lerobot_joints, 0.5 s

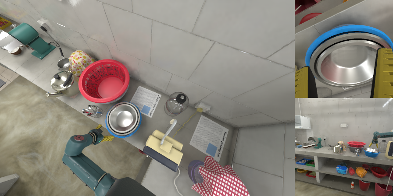R joints -92 -36 64 55 -20 -86 -79, 129 290 207, 35 -5 -94, 13 99 0, 91. Torso joints 667. Base. Camera 248 28 939, 31 18 -93, 50 -87 0
{"j1.pos": -91.6, "j2.pos": -35.8, "j3.pos": 63.6, "j4.pos": 54.8, "j5.pos": -20.3, "j6.pos": -86.3, "j7.pos": -78.7, "grip.pos": 99, "t1.pos": 667.5, "forward.pos": 0.0, "left.pos": 0.0, "turn_left.pos": 0.0}

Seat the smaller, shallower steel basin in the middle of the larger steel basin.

{"j1.pos": -102.5, "j2.pos": -35.0, "j3.pos": 64.1, "j4.pos": 54.0, "j5.pos": -28.2, "j6.pos": -93.8, "j7.pos": -69.2, "grip.pos": 99, "t1.pos": 667.5, "forward.pos": 0.0, "left.pos": 0.2, "turn_left.pos": 0.0}
